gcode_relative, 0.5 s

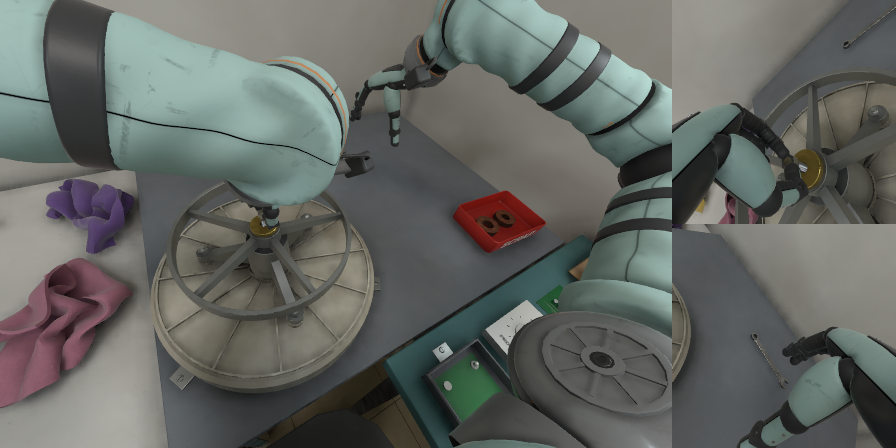R 512 -335 207, -1 0 -100, 99 17 -1, 81, tips 13 -11 103, 20 89 104, 6 89 105. L 423 -96 168, 0 0 -100, -99 -15 0, 4, tips 16 -27 91, 15 -48 92, 5 -38 53. Base. Head -30 38. Camera 180 -45 435, 53 -39 -75, -48 -87 11

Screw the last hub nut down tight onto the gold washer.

T2 G91 G1 X-0.1 Y-0.1 Z-6.4 A0.0 B0.0 C0.0 S0.0
